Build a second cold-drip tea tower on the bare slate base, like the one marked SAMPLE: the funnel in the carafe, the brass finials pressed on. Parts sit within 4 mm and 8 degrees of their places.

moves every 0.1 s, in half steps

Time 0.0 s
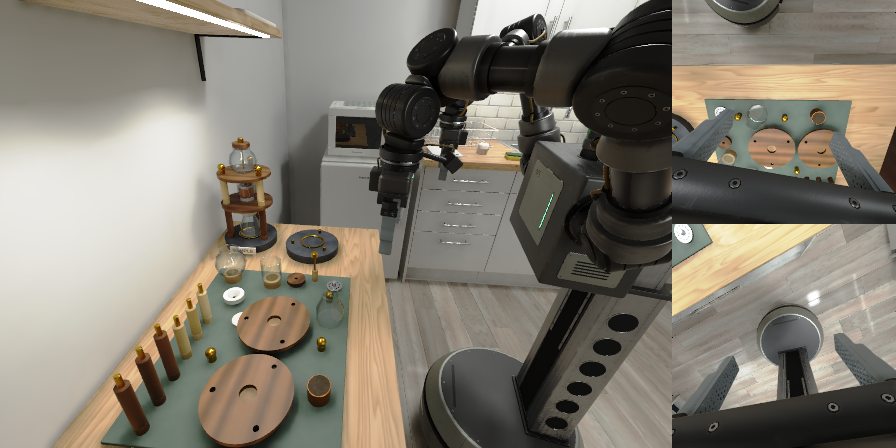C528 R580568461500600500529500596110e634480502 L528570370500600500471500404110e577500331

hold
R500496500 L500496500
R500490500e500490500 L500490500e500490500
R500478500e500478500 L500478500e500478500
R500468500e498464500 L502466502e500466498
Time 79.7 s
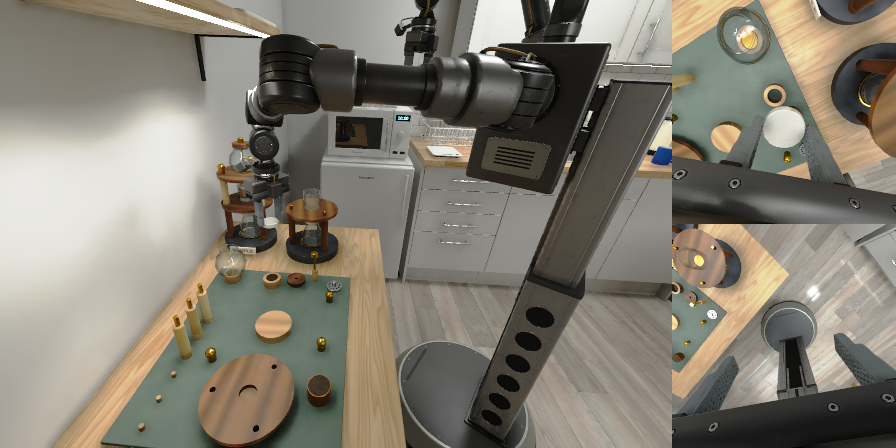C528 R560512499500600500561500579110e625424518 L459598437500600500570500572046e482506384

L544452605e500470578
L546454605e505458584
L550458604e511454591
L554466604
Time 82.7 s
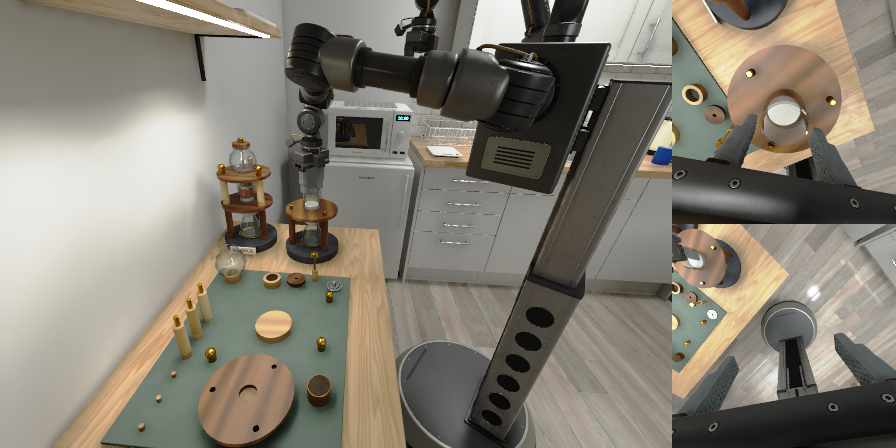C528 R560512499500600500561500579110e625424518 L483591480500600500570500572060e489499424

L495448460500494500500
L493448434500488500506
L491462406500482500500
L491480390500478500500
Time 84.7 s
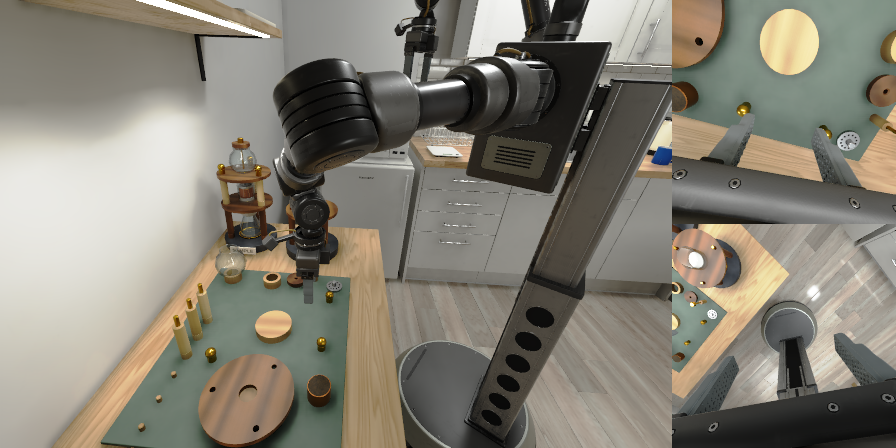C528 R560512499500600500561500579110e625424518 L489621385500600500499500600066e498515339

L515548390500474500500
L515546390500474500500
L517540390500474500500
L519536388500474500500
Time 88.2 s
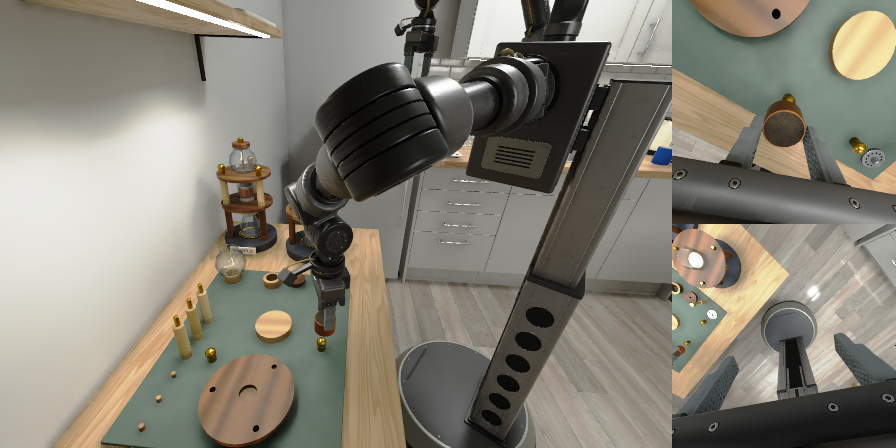C528 R560512499500600500561500579110e625424518 L499623372500600500474500597046e512516323

L489468613500504500500e436522573
L485468614500504500500
L479466614500504500500
L477464614500504500500
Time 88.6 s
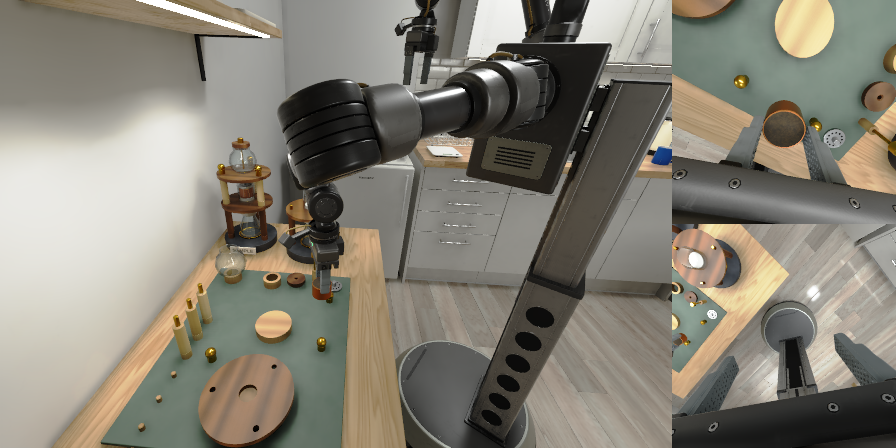C528 R561512499500600500561500579110e625424517 L495617394500600500477500597046e499519338

L473462613500504500500
L473458611500504500500
L472456607500506498500e454478602
L472452607e458456604
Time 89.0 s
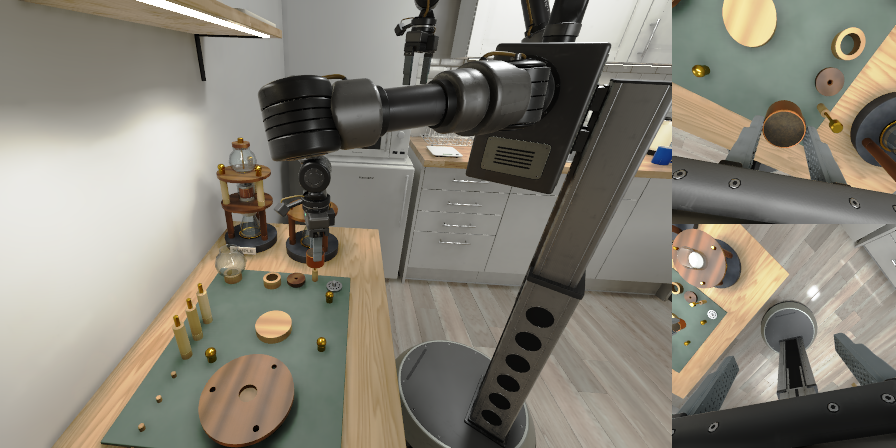C528 R560512499500600500561500579110e625424518 L490609415500600500480500598046e489518356

L470448605500504500500e462444607
L474444602500504502500e474440602
L476440600500506502500e482440600
L482436600e490434601
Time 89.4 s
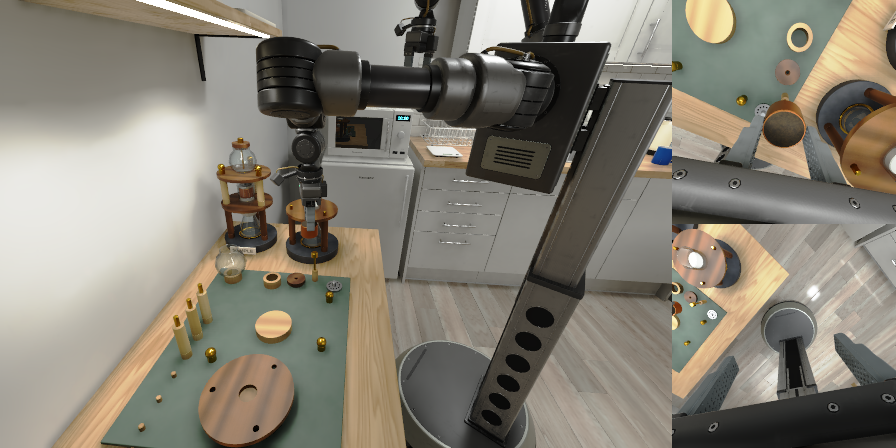C528 R560512499500600500561500579110e625424518 L485599432500600500482500598046e483507376

L486436599500504500500e496436597
L490434601500504500500e502442596
L496438601500504500500e508446596
L500448606500504500500e516444605
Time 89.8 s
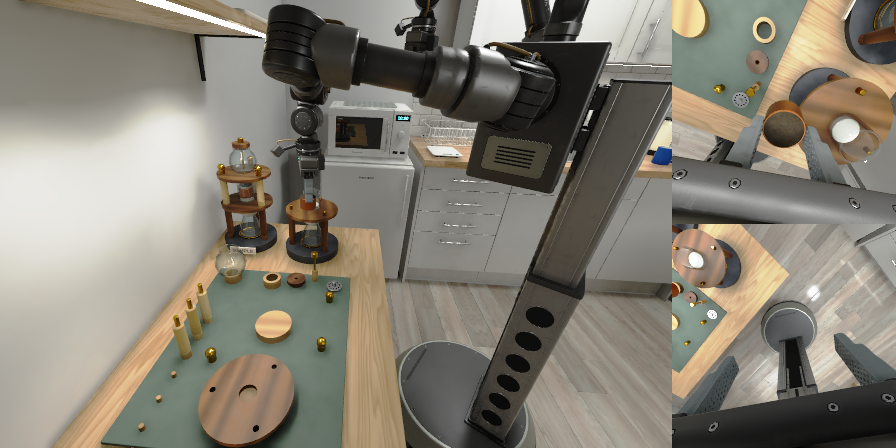C528 R560512499500600500561500579110e625424518 L483586454500600500485500599046e483495395

L505460610500504500500
L505476612500504500500
L505490610
L501506588
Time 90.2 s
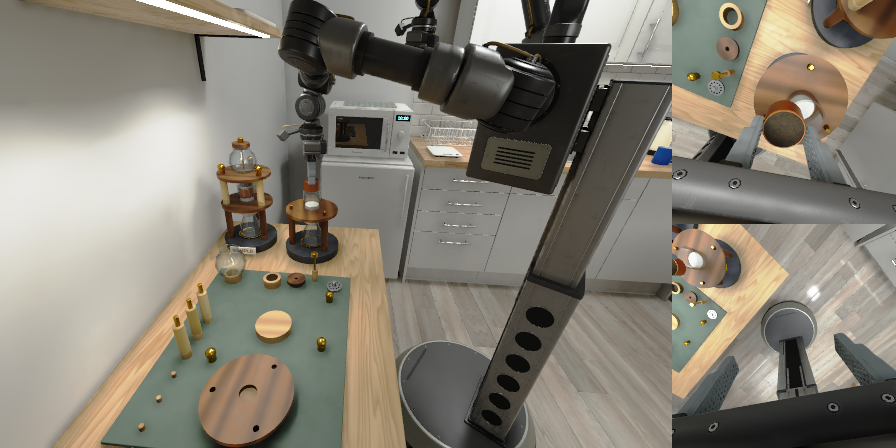C528 R561512499500600500561500579110e625424517 L484582474500600499487501599046e487490416

L499510562502502500500
L498510530
L499504510
hold
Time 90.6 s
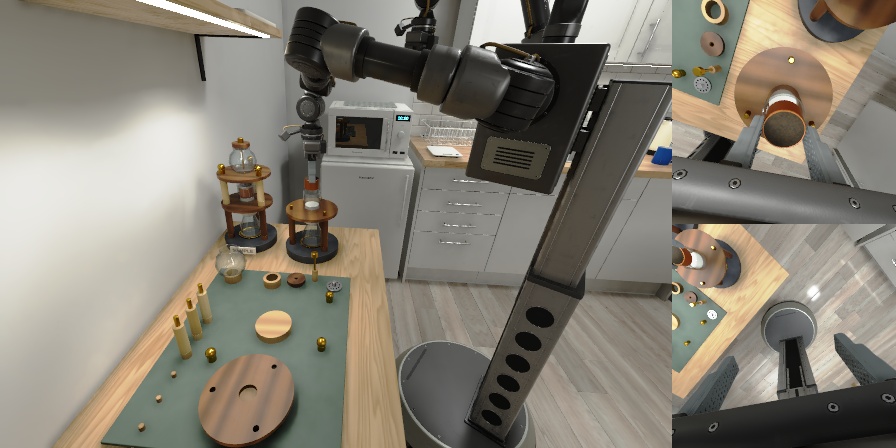C528 R560512499500600500561500579110e625424518 L483583480500600500488500599046e489492423

hold
hold
L502508502
L504516502
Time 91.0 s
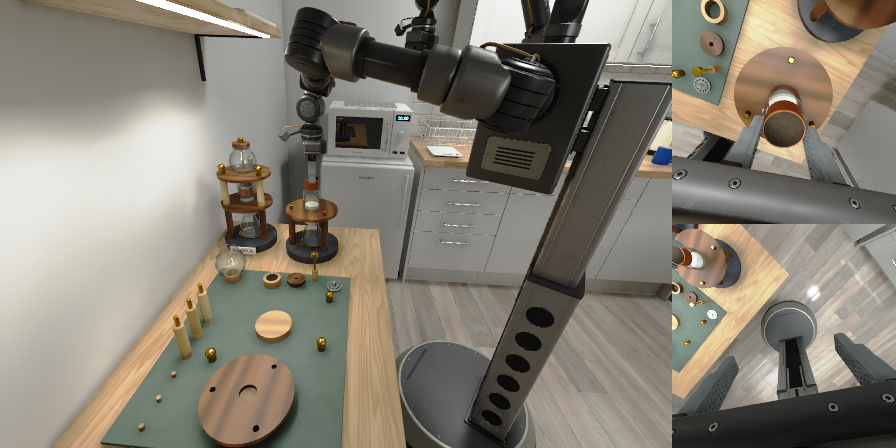C528 R561512499500600500561500579110e625424518 L484584480500600500488500599046e489492423

L504518500
L502516498
L500514498
L500516500
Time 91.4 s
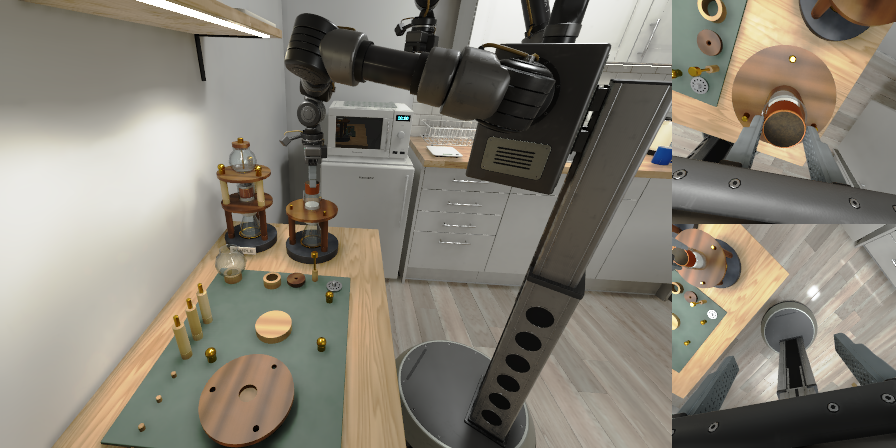C528 R560512499500600500561500579110e625424518 L484587480500600500488500599046e489495424

L500520500
L500526500
L500528500
L500524500
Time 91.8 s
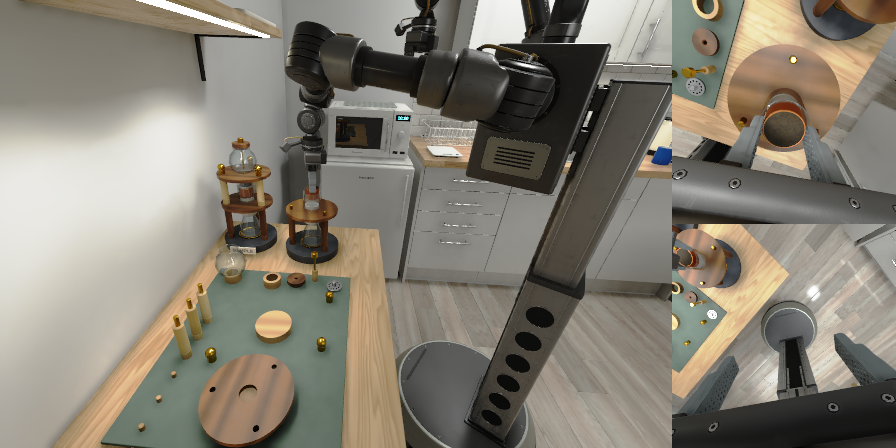C528 R560512499500600500561500579110e625424518 L484592480500600500488500599046e489498424

hold
hold
L502500500
hold
hold
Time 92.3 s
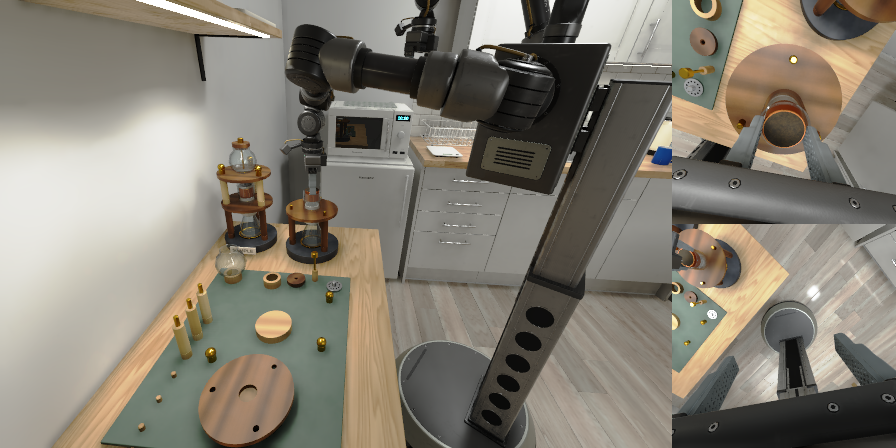C528 R561512499500600500561500579110e625424518 L484593480500600500488500599046e489499424

hold
L500498500498500500514
hold
hold
L500496498
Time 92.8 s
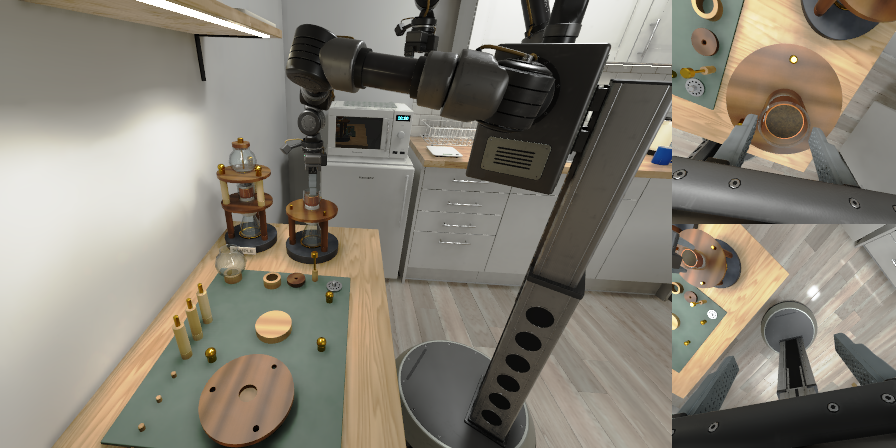C528 R561512499500600500561500579110e625424518 L484593480500600499488501599060e489499425

L501480492
L504464480
L514456449e488460445
L522462418500502500472
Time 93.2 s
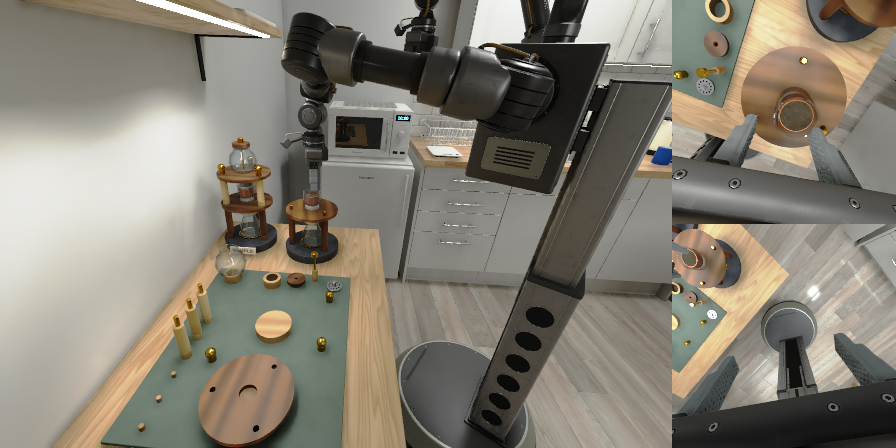C528 R560512499500600500561500579110e625424518 L485588477500600500488500599060e488495420

L528488395
L531518391500502500500
L532548399500502500500
L531568411
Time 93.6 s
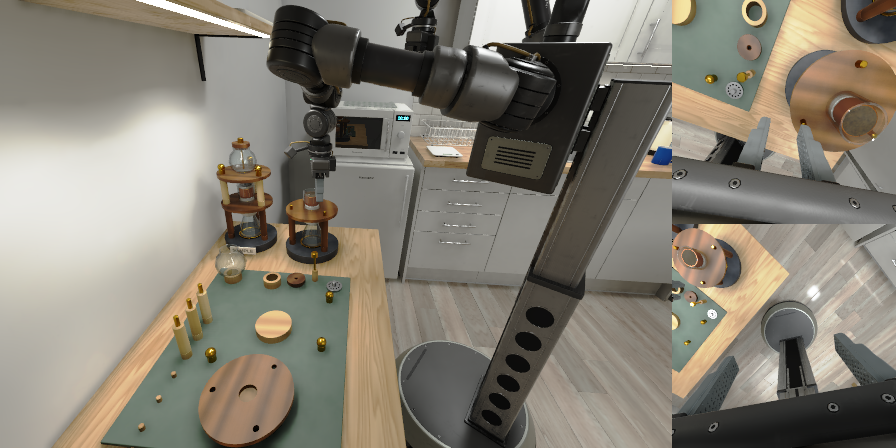C528 R561512498500600500561500579110e625424518 L491591455499600500489500599032e484495402

L528582426500502498500
L529592432500504498500e493556458
L527596438
L527598440
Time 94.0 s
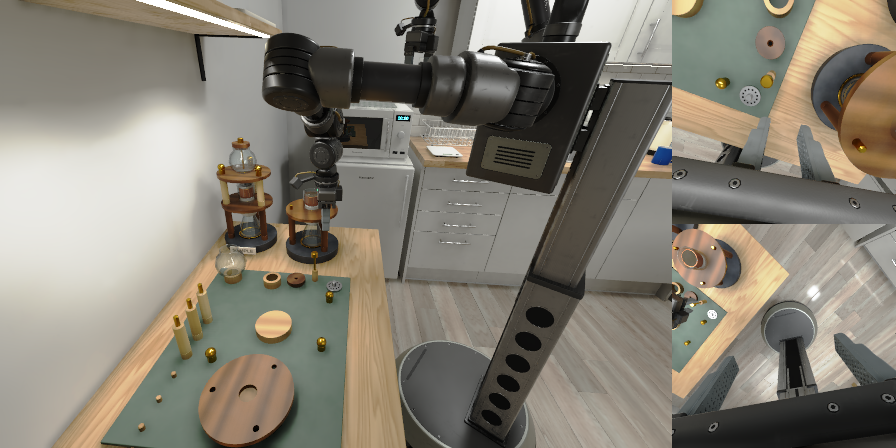C528 R561512499500600500561500579110e625424518 L497609442500600500491500600032e482505393

L527600442500502500500
L526600446
L524598446500504500500
L522592450
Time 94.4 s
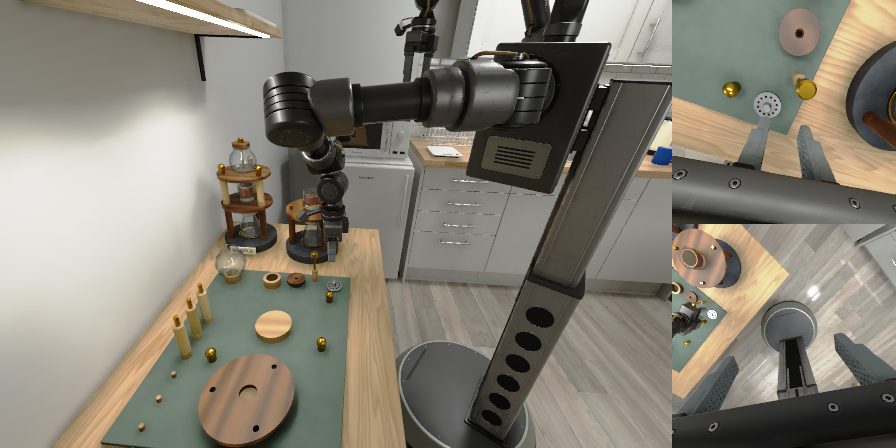C528 R560512499500600500561500579110e625424518 L501628431500600500493500600032e483519387

L519574458e511564467
L514552471e510548473
L507526485
hold
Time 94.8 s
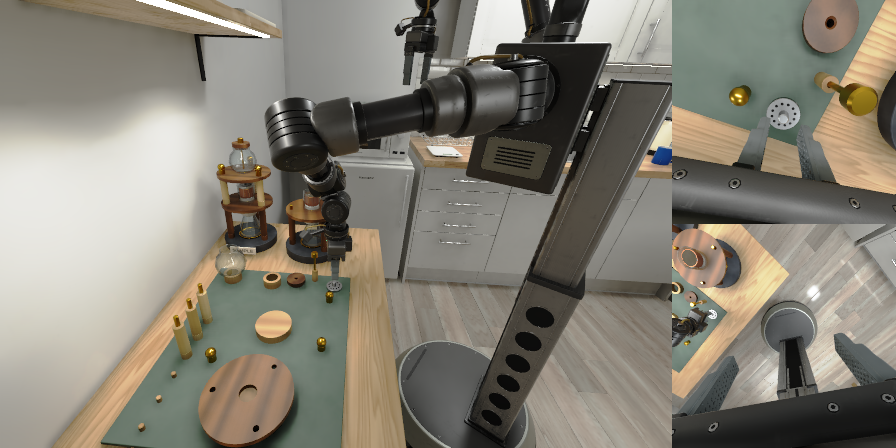C528 R560512499500600500561500579110e625424518 L504637426500600500493500600032e484529382

hold
hold
hold
L502514498
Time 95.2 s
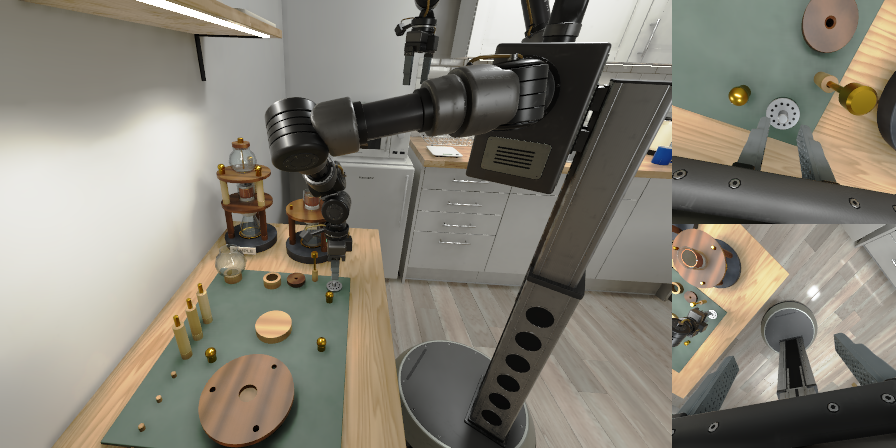C528 R561512499500600500561500579110e625424518 L504637426500600500493500600032e484529382

L502530498
L502538498
L500534500
L500528500
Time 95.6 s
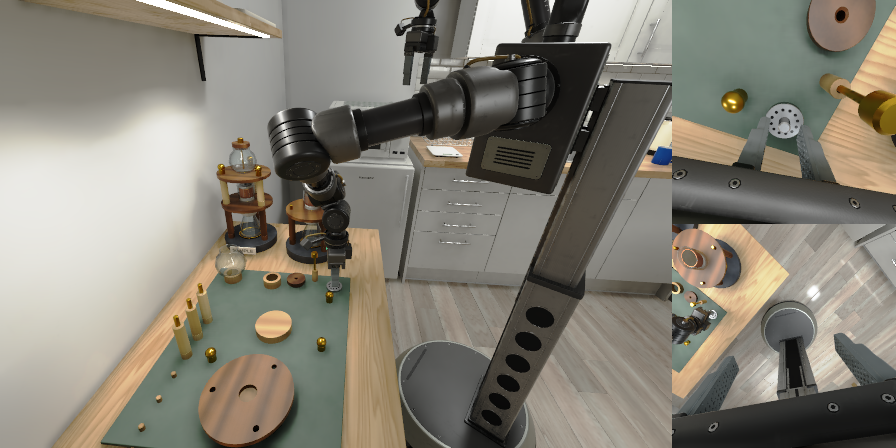C528 R560512499500600500561500579110e625424518 L504644426500600500493500600032e485533383

L500522500500500502477
L500512500
L502506500
hold
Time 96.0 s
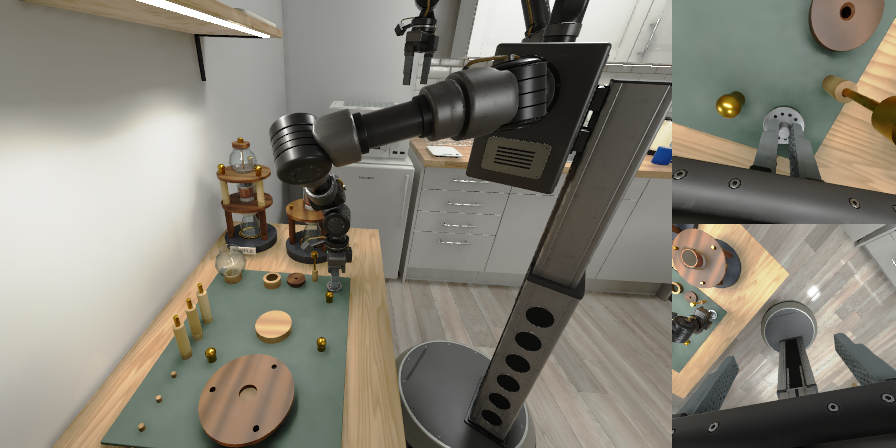C528 R561512499500600500561500579110e625424518 L504646426499600500493500600013e486535384

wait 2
L500498500500500500496
L500482500500500500504
L500458500
L500426502
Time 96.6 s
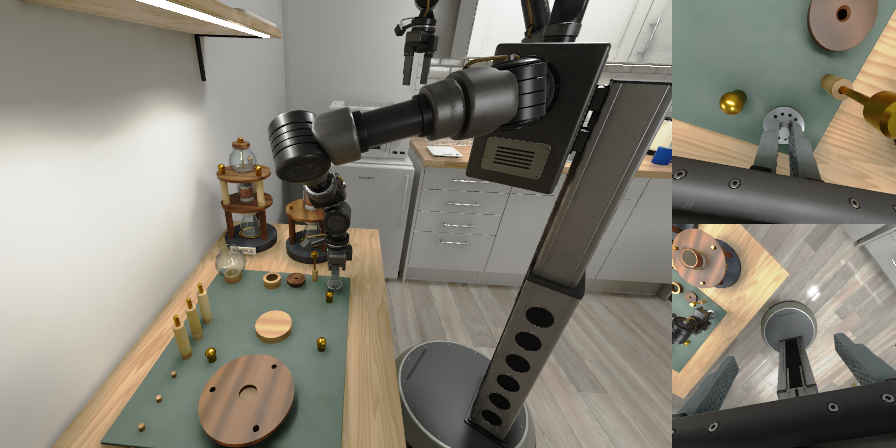C528 R560512499500600500561500579110e625424518 L504643426499600500493500600013e485533383

L500402502
L499388508e487422491
L497388516
L493392533
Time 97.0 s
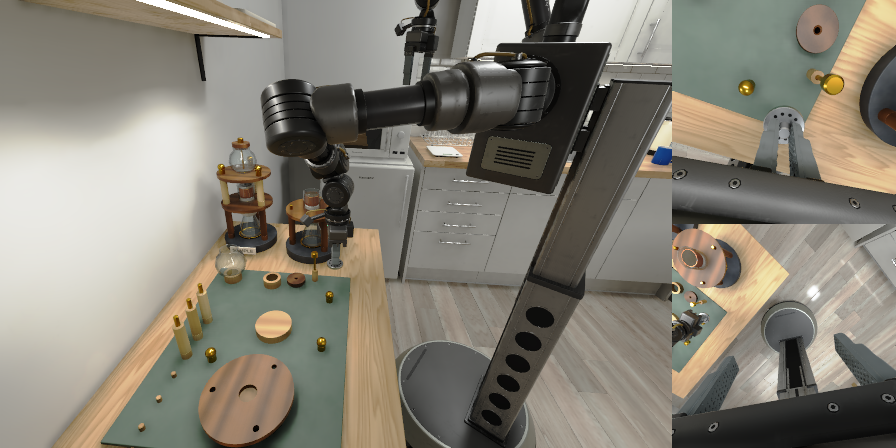C528 R561512499500600500561500579110e625424518 L504623427499600500493500600013e483520381

L486400549
L479406564
L476414572
L472418580e501440560
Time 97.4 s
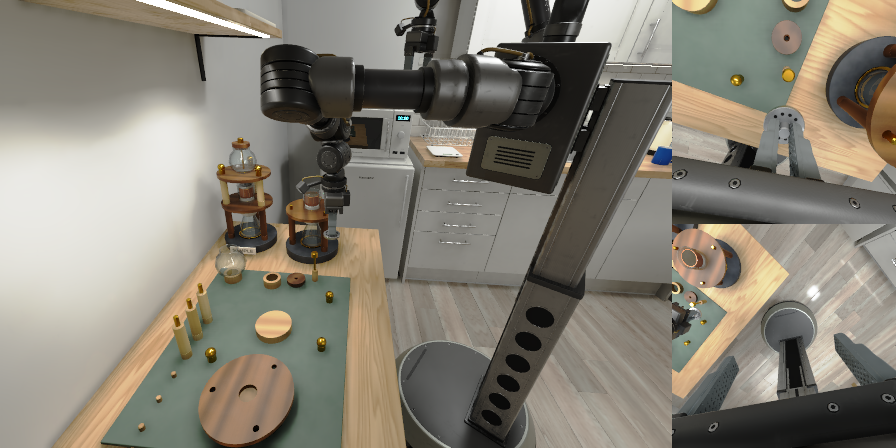C528 R560512499500600500561500579110e625424518 L500605438499600500493500600013e482508388

L468426583e503442562
L467430587
L465438589
L465450595
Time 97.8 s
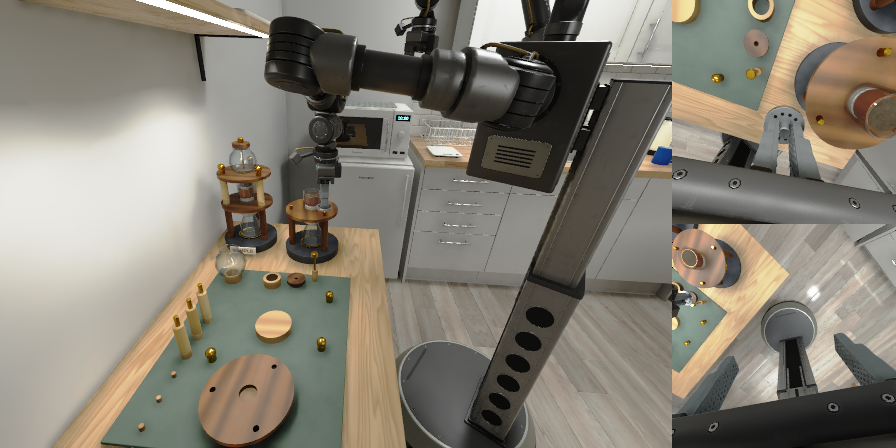C528 R561512499500600500561500579110e625423518 L494591454500600500493500600013e483498400

L462460599e521458589
L464480601e526466596
L464494597
L472506576
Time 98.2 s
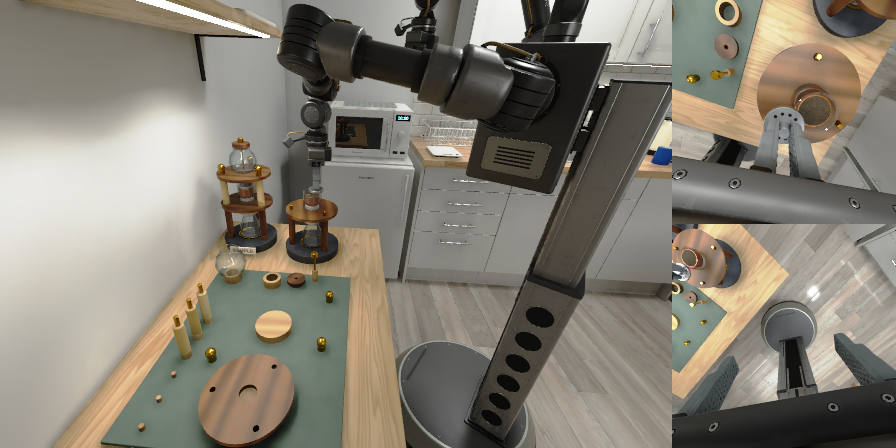C528 R561512499500600500561500579110e625424518 L487586473500600499493501600013e487493417

L478508554
L488508527
L495504508
hold
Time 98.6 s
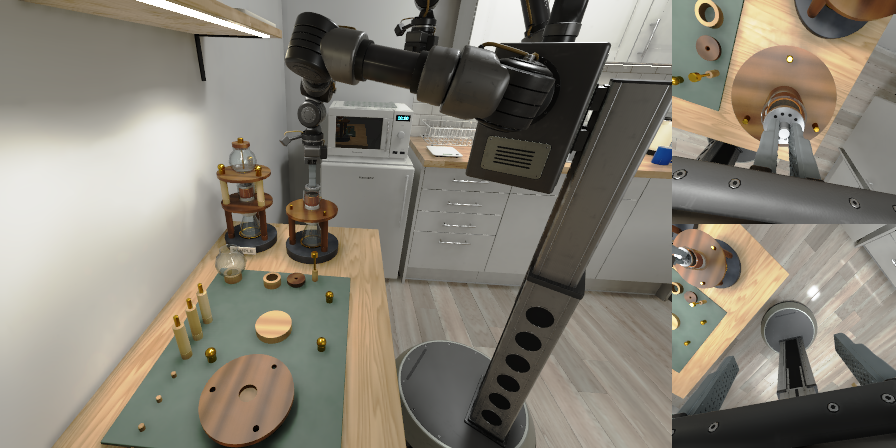C528 R560512499500600500561500579110e625424518 L484588480500600500493500600013e489494424

hold
hold
L500508500
L500518500
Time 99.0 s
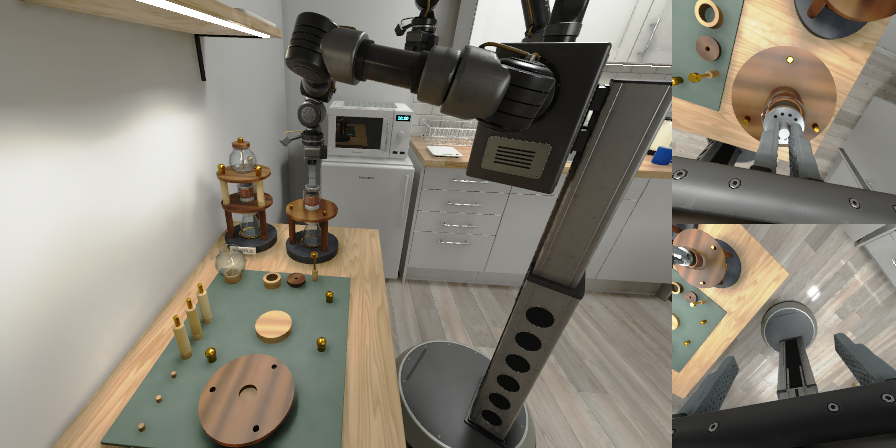C528 R561512499500600500561500579110e625424518 L484588480499600500493500600013e489494424

L500522498
L500518500
L500518500500502500500
L502518500
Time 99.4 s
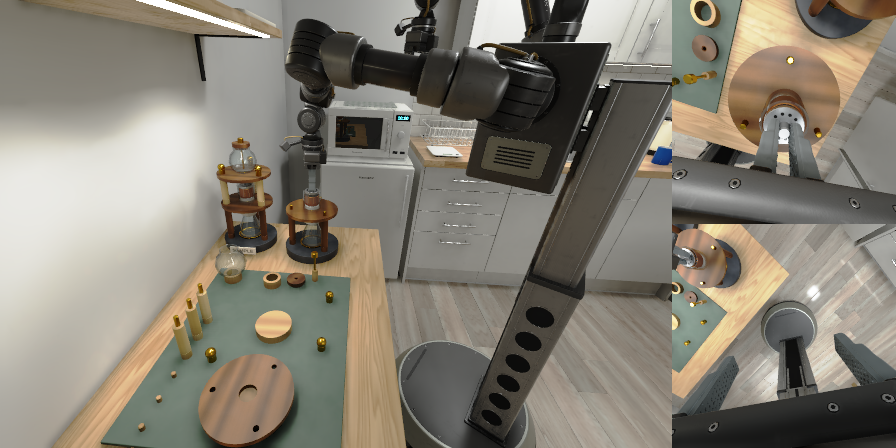C528 R560512499500600500561500579110e625424518 L484592480500600500494500600013e489497425

hold
L500504500
hold
hold
L500500500500500500510
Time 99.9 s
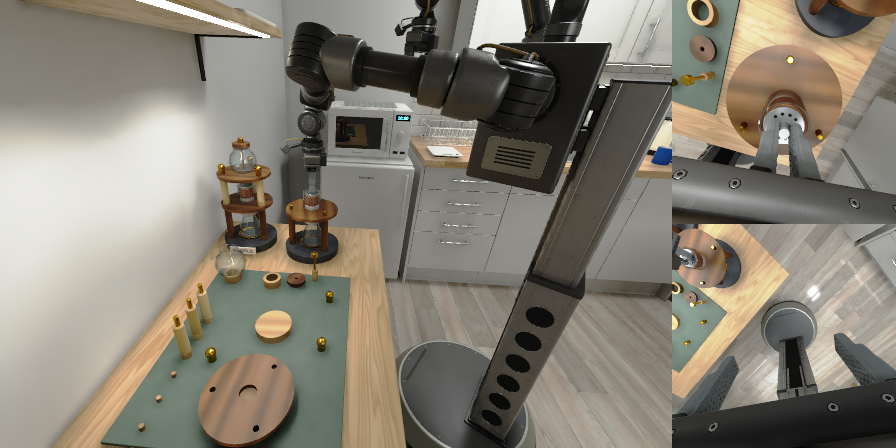C528 R561512499500600500561500579110e625424518 L484593480500600500494500600013e489498425

L500498500500500500509
hold
L500496500
L500480500
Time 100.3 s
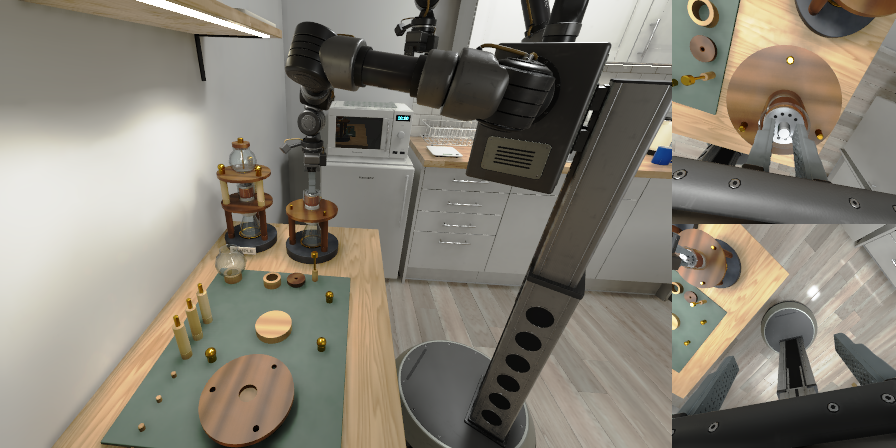C528 R560512499500600500561500579110e625424518 L484593480500600500494500600022e489498425

L498458498500498500500
L487440489500496500500
L470438476500494500520
L449446460500488502500
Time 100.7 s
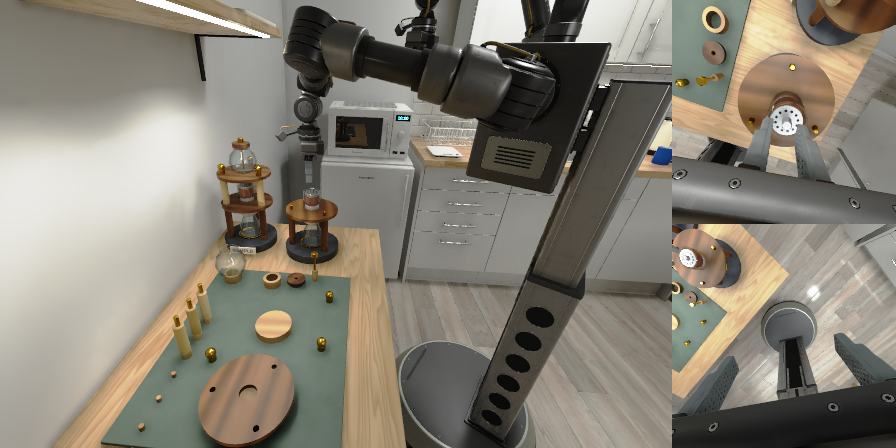C528 R561512499500600500561500579110e625424518 L481584478500600500492500600026e489492422

L429458445498482506500
L419478434499476508500e490482453
L412494427497474510500e490492453
L414512425497474510500e488506453
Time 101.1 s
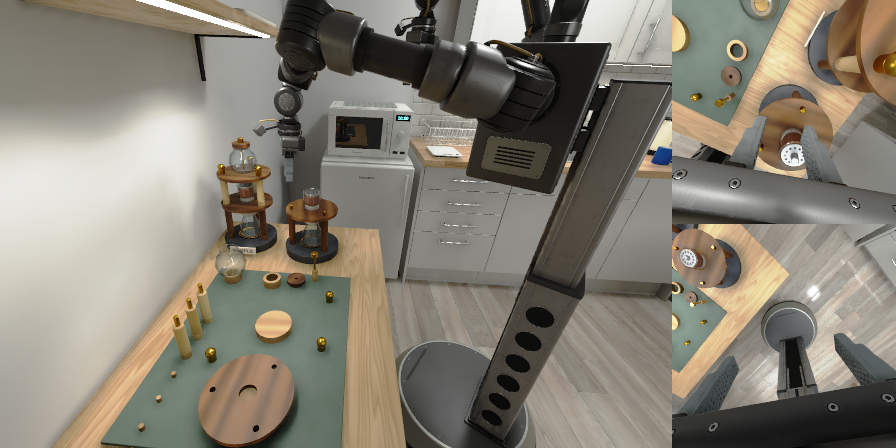C528 R560512499500600500561500579110e625424518 L467578467495600499478500598042e487489412

L417526420497476510500e486518455
L423536420497476510500
L427544418497474510500
L431548417497474510500
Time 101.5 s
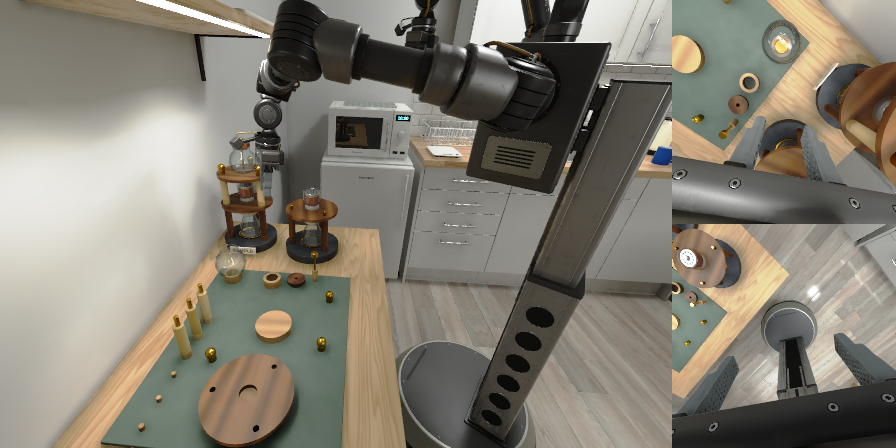C528 R560512499500600500561500579110e625424518 L450586449489599495460500592042e484493404

L435552417497474510500
L441552414495476508500
L447554412495476508500
L449552410495476508500
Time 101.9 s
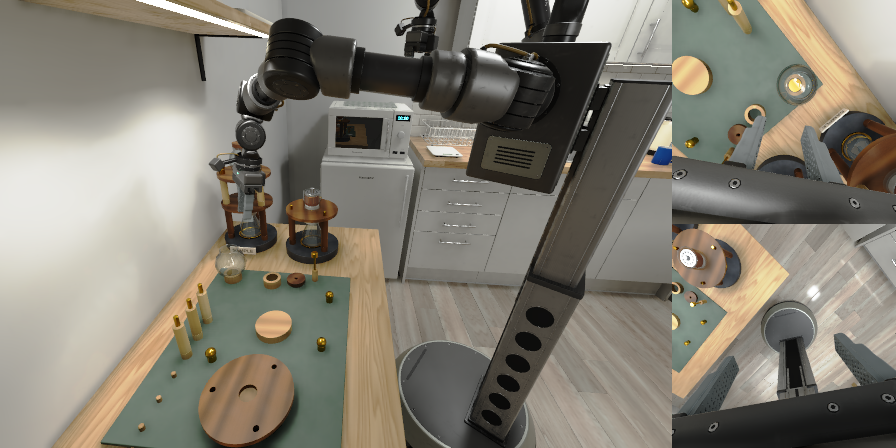C528 R560512499500600500561500579110e625424518 L439596433485598490446500584042e483500397

L453552407495474508500
L454548403495474508500
L458546401495476508500
L460544397493476509500
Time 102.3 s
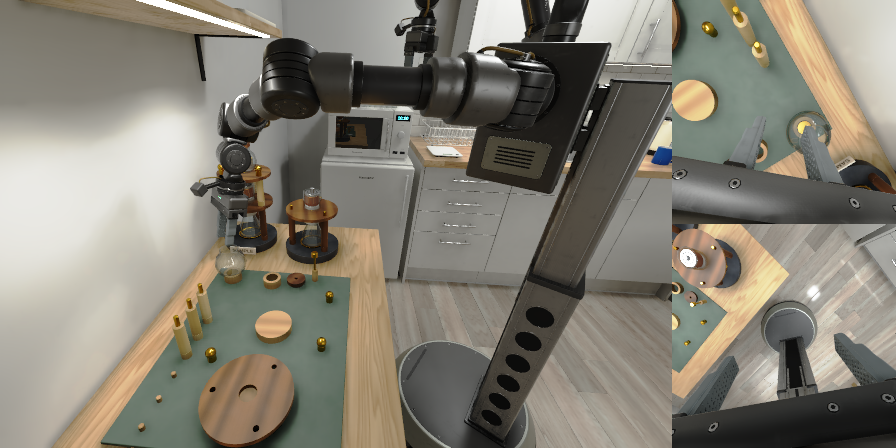C528 R560512499500600500561500579110e625424518 L430605414482597483433500574042e482508390

L464542397493476507500
L464536401494478506500
L468534402496482504500e503544466
L476528422498488502500
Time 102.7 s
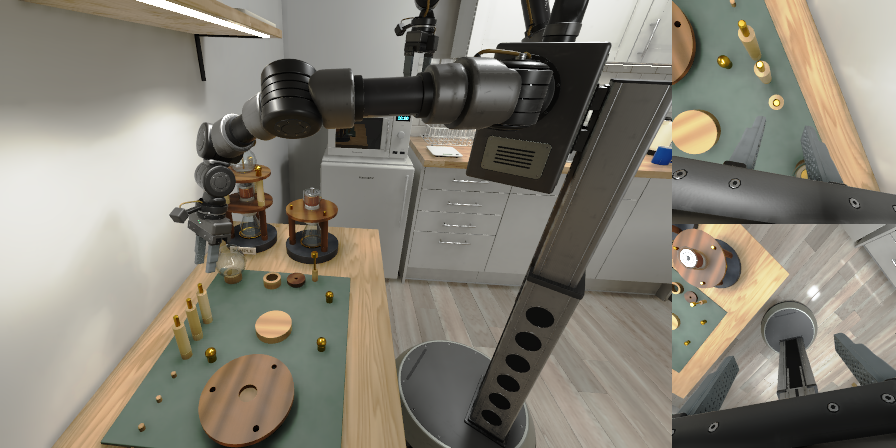C528 R560512499500600500561500579110e625424518 L424613395482596477423500564042e482515385

L483522443
L492510473
L497502490
hold
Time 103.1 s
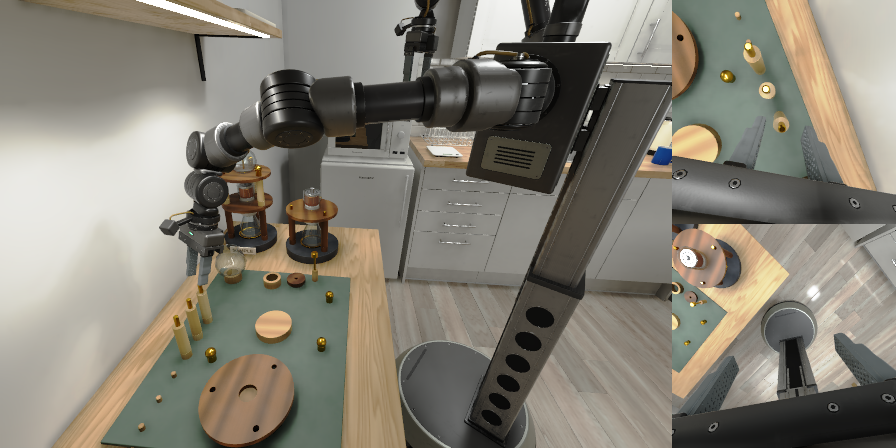C528 R560512499500600500561500579110e625424518 L422615390482596477422500563042e483518382

hold
L500500500
L500510500
L502528500
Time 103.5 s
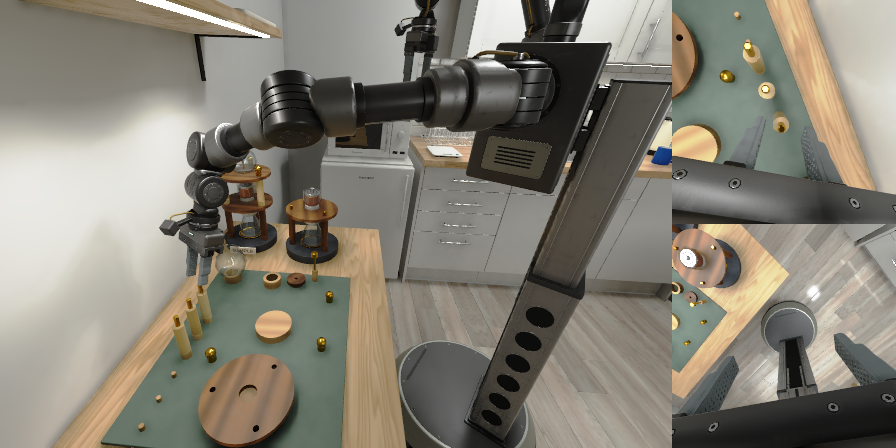C528 R561512499500600500561500579110e625424518 L422616389482596477422500563042e483519382

L502546500
L500558500
L500560500
L500554500
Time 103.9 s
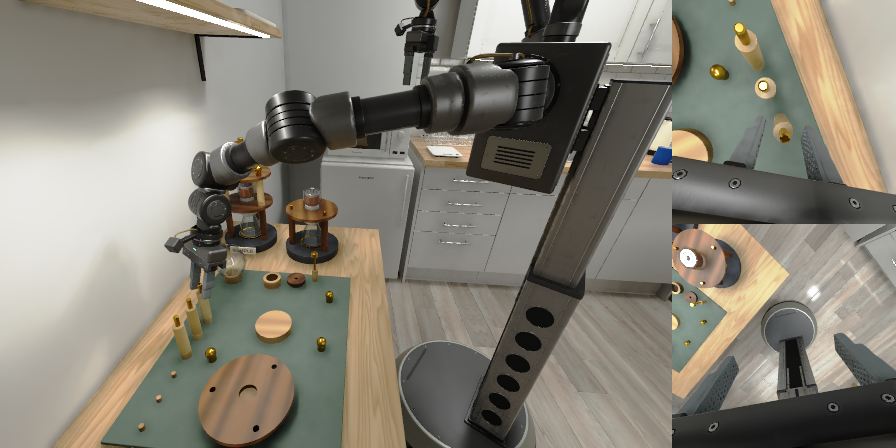C528 R560512499500600500561500579110e625424518 L422626389482596477422501563042e484526386

L500540500500500502500
L502528500
L502516502500500502473
L500508500
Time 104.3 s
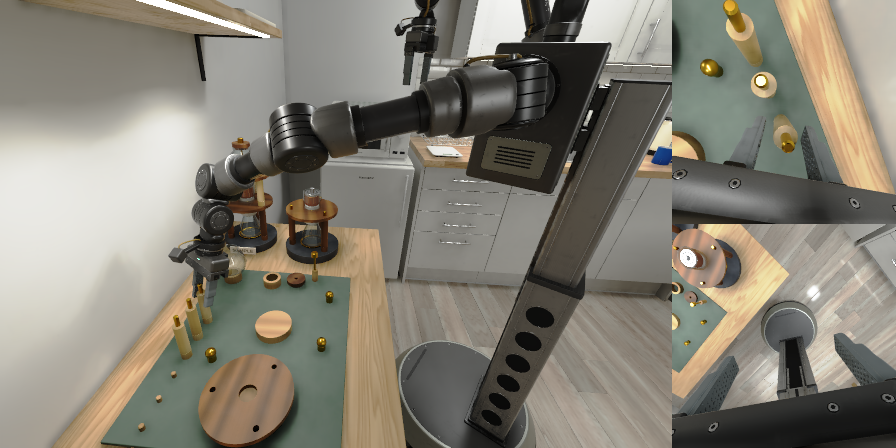C528 R560512499500600500561500579110e625424518 L422632390481595477422500563041e485531389

hold
L500502500
hold
hold
L500490500
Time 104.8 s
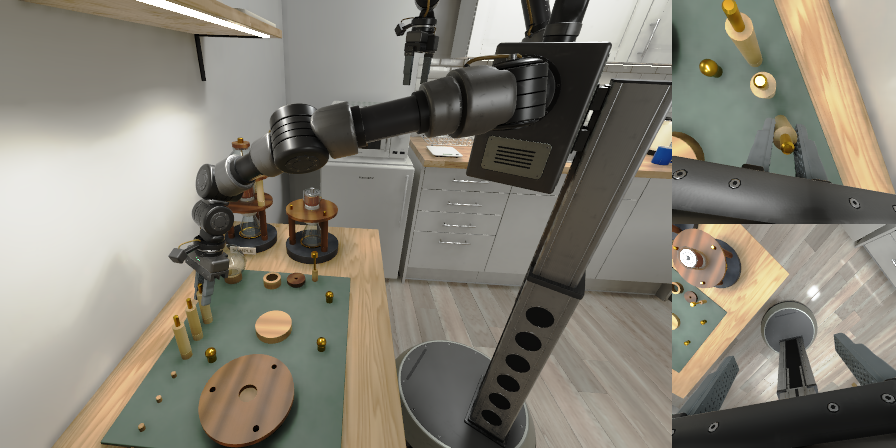C528 R561512499500600500561500579110e625424518 L422632390481595477422500563022e485532389

L500468500500500500490
L500438504
L503408512500502500500
L508394527500504498500
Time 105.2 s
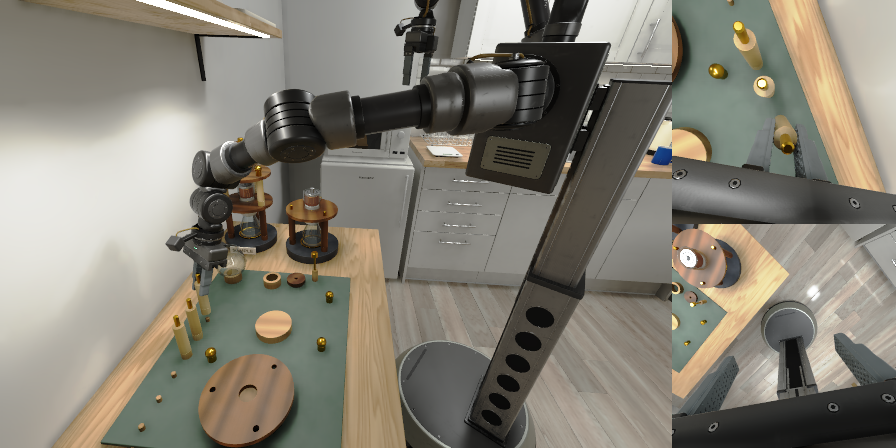C528 R560512499500600500561500579110e625424518 L422622390481595477422500563022e483524384

L514394549500508498500e493422491
L519406569500510498500e495430508
L525420582500510500500
L528432594500510500500
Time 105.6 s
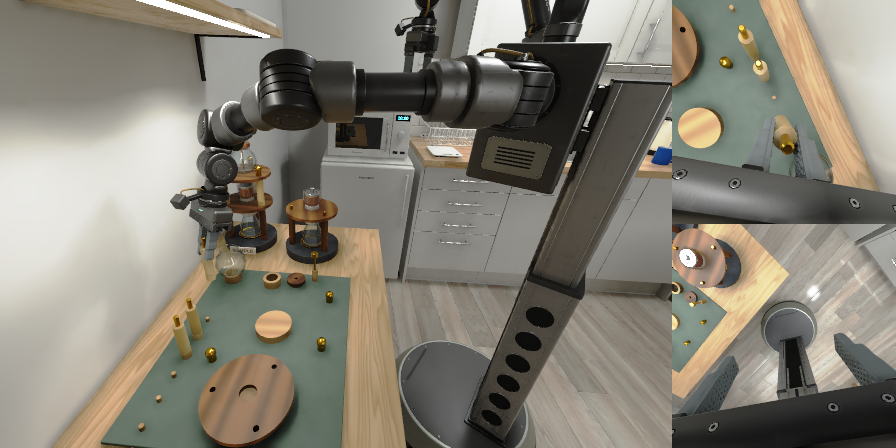C528 R561512499500600500561500579110e625424518 L426603402480595478426500568022e482510383

L534444600500510500500
L538454601500508498500
L544460603500508498500
L548466603500506500500
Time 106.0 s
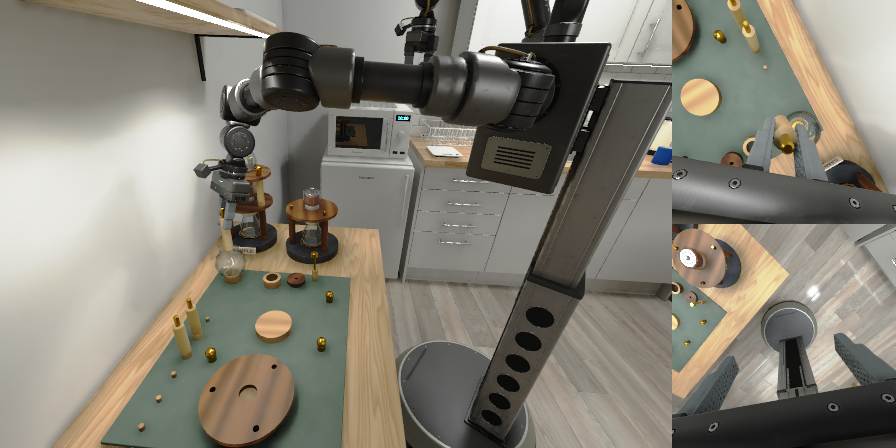C528 R560512499500600500561500579110e625424518 L432594421479596480430500572022e482505392

L554470604500506500500e505472568
L558476602500506500500e510464573
L560476600500506500500e514458579
L562476597e518464577
